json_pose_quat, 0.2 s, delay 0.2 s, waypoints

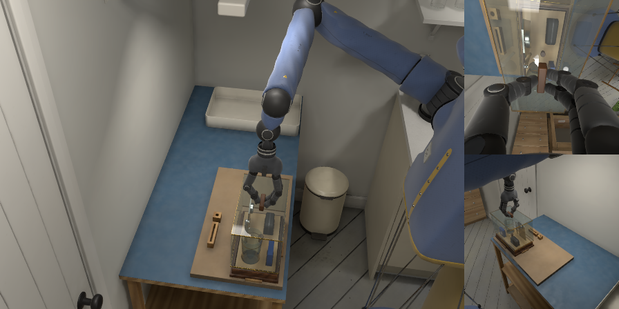R 646 14 283, -1 20 -98, -100 -2 1, 10, tips 0 -17 176, 15 16 178, -15 16 178. Base. Camera 577 1145 1463, 12 -75 -66, -99 -17 2
{"arm": {"position": [0.646, 0.014, 0.283], "rotation": [0.066, -0.710, 0.698, 0.075], "gripper": 0.010, "thumb": [0.000, -0.017, 0.176], "index": [0.015, 0.016, 0.178], "middle": [-0.015, 0.016, 0.178]}, "base": [0.000, 0.000, 0.000]}

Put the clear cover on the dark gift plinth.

{"arm": {"position": [0.647, 0.015, 0.279], "rotation": [0.074, -0.711, 0.695, 0.075], "gripper": 0.000, "thumb": [0.000, 0.001, 0.168], "index": [0.015, 0.001, 0.172], "middle": [-0.015, 0.001, 0.172]}}
